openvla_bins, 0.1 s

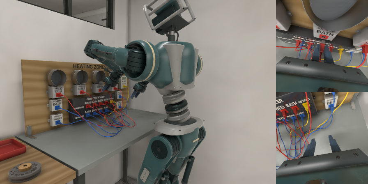R -31 36 1372, -49 77 42, 56 -9 83, 44. L -253 -19 1299, -60 64 49, 57 -9 82, 14. Base. Camera 1188, 2 -99 -13

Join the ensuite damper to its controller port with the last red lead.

128 128 128 128 128 128 102 126 128 129 128 128 128 0 128 128 128
